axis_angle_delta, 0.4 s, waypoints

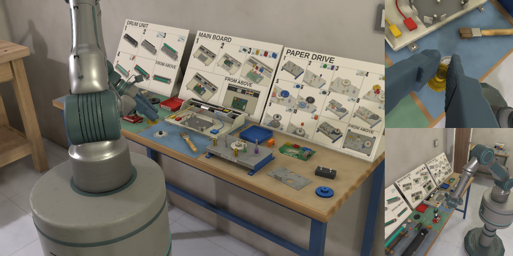R 505 70 68, 17 -68 -71, -96 -27 3, 13. Base. Camera -778 -559 741, 83 31 -46, 33 -94 -6

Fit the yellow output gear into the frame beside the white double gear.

position: -2.2 -8.2 0.8; rotation: 0.00 0.00 -1.00 28.0; gripper: 1.0
